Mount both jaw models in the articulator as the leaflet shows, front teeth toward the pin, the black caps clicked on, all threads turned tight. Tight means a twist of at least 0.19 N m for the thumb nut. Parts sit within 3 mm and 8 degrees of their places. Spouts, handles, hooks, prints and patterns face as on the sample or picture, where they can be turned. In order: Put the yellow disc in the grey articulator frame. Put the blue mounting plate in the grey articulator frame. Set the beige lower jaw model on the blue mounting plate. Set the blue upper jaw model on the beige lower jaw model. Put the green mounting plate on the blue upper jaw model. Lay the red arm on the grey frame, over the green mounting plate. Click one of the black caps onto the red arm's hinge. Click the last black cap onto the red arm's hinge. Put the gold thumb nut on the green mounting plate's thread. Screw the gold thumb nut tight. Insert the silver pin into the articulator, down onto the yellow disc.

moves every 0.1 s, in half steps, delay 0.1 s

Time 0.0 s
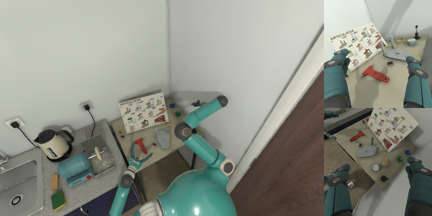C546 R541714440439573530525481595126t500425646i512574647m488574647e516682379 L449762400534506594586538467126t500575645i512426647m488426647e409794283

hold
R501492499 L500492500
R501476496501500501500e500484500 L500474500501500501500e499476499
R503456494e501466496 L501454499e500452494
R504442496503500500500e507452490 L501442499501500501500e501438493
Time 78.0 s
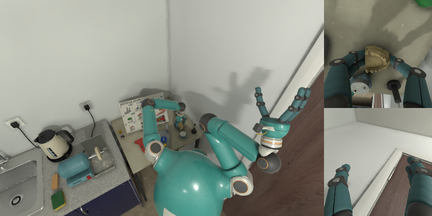C546 R586591347511423563534444425126t500425646i512574647m488574647e546660374 L524792475500600500584500555050t500533645i512467646m488466646e463698448

L491468478500542500500e481476491
L488468469500556500500e477476489
L483470465500566500500e470480488
L480474462500570500500e467484488
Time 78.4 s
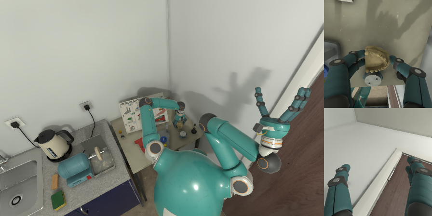C546 R586591347511423563534444425126t500425646i512574647m488574647e546660374 L523786471500600501596500530050t500533645i512467646m488466646e459695447

L480474462500572500500
L482472461499572501500
L483472462499572501500
L483474462500572500500
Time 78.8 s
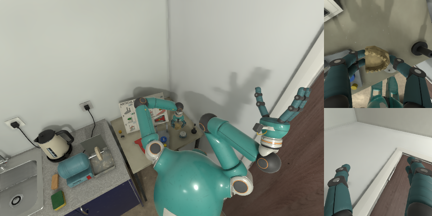C546 R585591347511423563534444425126t500425646i512574647m488574647e546660374 L518780463500600501597500477050t500533645i512467646m488466646e452692444

L483474462499572499500
L480474462499572501500e471488484
L482474461499572501500e477484484
L483474462500572500500e473486482
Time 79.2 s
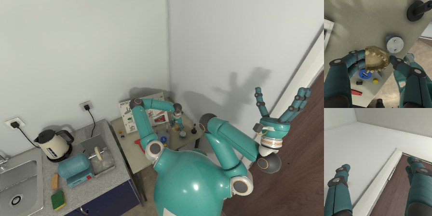C546 R585591347511423563534444425126t500425646i512574647m488574647e546660374 L514774454500600501567500426050t500533645i512467646m488466646e444688440

L482476461497572500500e471492484
L482474464499570499500e473494482
L485478469500562500500e478492485
L486482474500550500500
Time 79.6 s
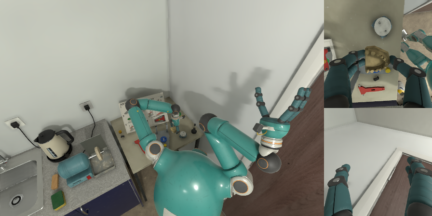C546 R585591347511423563534444425126t500425646i512574647m488574647e546660374 L510769446501600500522500402050t500533645i512467646m488466646e438687436

L492488482499534501500
L495492490499520501500
L498496496
hold
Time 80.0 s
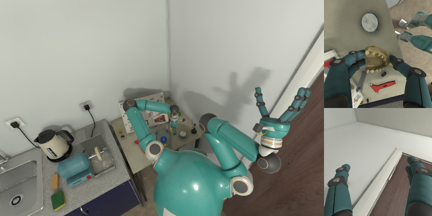C546 R586591347511423563534444425126t500425646i512574647m488574647e546660374 L509766442500600500500500400050t500533645i512467646m488466646e437686435

hold
hold
B500501505
B501503519
B502505537
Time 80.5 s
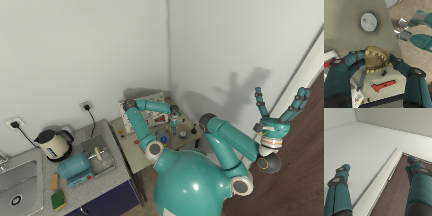C546 R585591348511423563535444425126t500425646i512574647m488574647e545660375 L508766442500600499500499400050t500533645i512467646m488466646e435686434

B502507550
B502507552
B502506544
L501500499 B501504528
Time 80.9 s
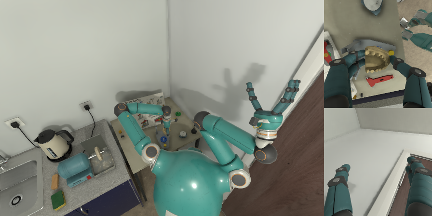C546 R581591358502423564545444431126t500425646i512574647m488574647e537660379 L490766441500600499514499401050t500533645i512467646m488466646e419686422

hold
hold
hold
hold
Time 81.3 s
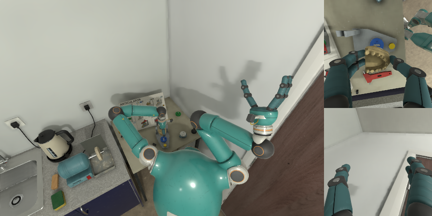C546 R580591360500423564547444432126t500425646i512574647m488574647e536660379 L487766440500600499518499402050t500533645i512467646m488466646e418686420

hold
L500510500
L500522500
L500540500
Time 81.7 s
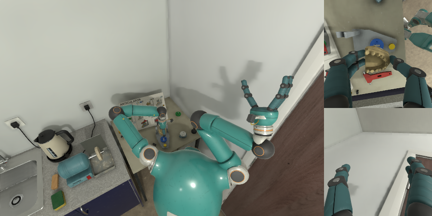C546 R580591360500423564547444432126t500425646i512574647m488574647e536660379 L487768440500600499518499402050t500533645i512467646m488466646e418687421

L501554501
L503560500501500499500
L503556500
L500542500
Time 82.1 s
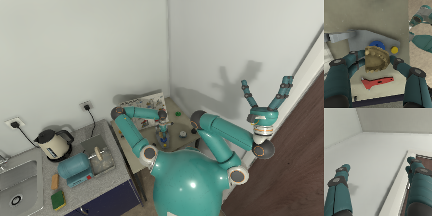C546 R580591360500423564547444432126t500425646i512574647m488574647e536660379 L487779440500600500518500402050t500533645i512467646m488466646e420693424

L500524500
L501510501
hold
L500500500
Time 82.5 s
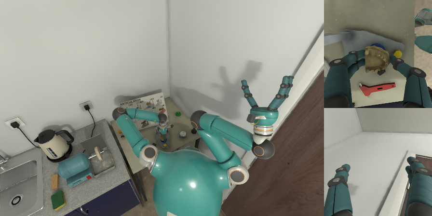C546 R580591360500423564547444432126t500425646i512574647m488574647e536660379 L487784440501600500518500402050t500533645i512467646m488466646e420694425

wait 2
L501504499
L501506499500498500500
L501508499e507500504
L503510500500498500500e509500505
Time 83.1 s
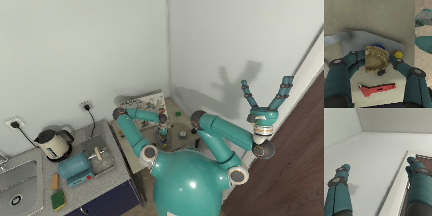C546 R580591360500423564547444432126t500425646i512574647m488574647e536660379 L488785440501600500518500402050t500533645i512467646m488466646e421695426

L503510500e504502504
L500510500e503504503
L500510500
L500510500
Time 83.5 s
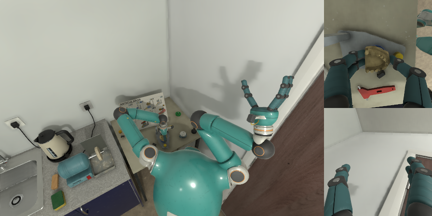C546 R580591360500423564547444432126t500425646i512574647m488574647e536660379 L488787440501600500519500402050t500533645i512467646m488466646e422695426

L500500500i500518496
hold
hold
hold
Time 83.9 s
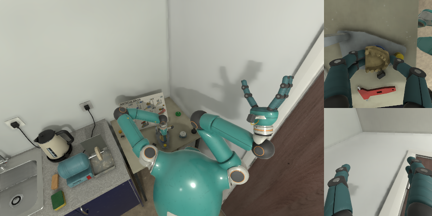C546 R580591360500423564547444432126t500425646i512574647m488574647e536660379 L488787440501600500519500402050t500533645i512467646m488466646e422695427

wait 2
Lt500480495i500516496m500518496
Lt500491499i500507499m500508499
Lt500501500i500499500m500499500
Lt500502500i500498500m500498500
Lt500502500i500497500m500497500
